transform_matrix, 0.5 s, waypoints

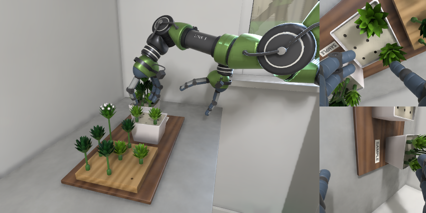R 436 -257 945, 70 -7 -72, 71 -7 70, 126, tips 0 -75 146, 12 74 147, -12 74 147. L 630 -147 984, 10 -11 -99, 77 64 1, 51, tips 0 35 145, 12 -34 147, -12 -34 147. Base. Camera 539 500 1216, 5 -93 -37, -100 -6 0
right matrix: 0.099 0.712 0.695 0.436 0.995 -0.073 -0.067 -0.257 0.002 0.698 -0.716 0.945; gripper: 0.126; thumb: 0.000 -0.075 0.146; index: 0.012 0.074 0.147; middle: -0.012 0.074 0.147
left matrix: -0.633 0.768 0.099 0.630 0.760 0.641 -0.106 -0.147 -0.145 0.008 -0.989 0.984; gripper: 0.051; thumb: 0.000 0.035 0.145; index: 0.012 -0.034 0.147; middle: -0.012 -0.034 0.147
base: 0.000 0.000 0.000

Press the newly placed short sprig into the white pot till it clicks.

right matrix: 0.099 0.712 0.696 0.434 0.995 -0.072 -0.067 -0.256 0.002 0.699 -0.715 0.946
left matrix: -0.633 0.769 0.090 0.624 0.761 0.640 -0.107 -0.148 -0.140 0.001 -0.990 0.955; thumb: 0.000 0.034 0.147
